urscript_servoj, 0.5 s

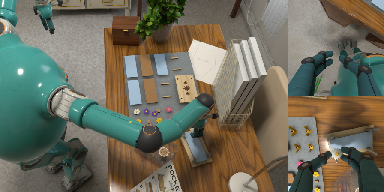R joints 63 102 -52 83 -77 76 -53, 451 -575 84, 0 -1 -100, -59 -81 0, 22, tips 0 -20 145, 12 20 146, -12 19 146. L joints 132 74 -52 137 -43 100 -3, 253 149 321, 0 1 -100, -26 -97 0, 14, tips 0 16 146, 12 -14 147, -12 -14 147. Torso joints 396. Base. Camera -173 -789 1271, 42 35 -84, 70 -71 5
servoj([1.0926, 1.7880, -0.9029, 1.4562, -1.3360, 1.3264, -0.9301]) # right
rq_move(210) # right
set_thumb([0.000, -0.020, 0.145]) # right
set_index([0.012, 0.020, 0.146]) # right
set_middle([-0.012, 0.019, 0.146]) # right
servoj([2.3087, 1.2928, -0.9024, 2.3906, -0.7487, 1.7375, -0.0572]) # left
rq_move(228) # left
set_thumb([0.000, 0.016, 0.146]) # left
set_index([0.012, -0.014, 0.147]) # left
set_middle([-0.012, -0.014, 0.147]) # left
set_torso([0.396])
set_base([0.000, 0.000, 0.0000])

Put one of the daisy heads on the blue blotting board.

servoj([1.0720, 1.7536, -0.9553, 1.4506, -1.3506, 1.2479, -0.9181]) # right
rq_move(241) # right
set_thumb([0.000, -0.012, 0.142]) # right
set_index([0.012, 0.014, 0.144]) # right
set_middle([-0.012, 0.012, 0.144]) # right
servoj([2.3100, 1.2930, -0.9016, 2.3899, -0.7476, 1.7384, -0.0571]) # left
rq_move(226) # left
set_thumb([0.000, 0.017, 0.146]) # left
set_index([0.012, -0.015, 0.146]) # left
set_middle([-0.012, -0.015, 0.146]) # left
set_base([0.000, 0.000, -0.0001])
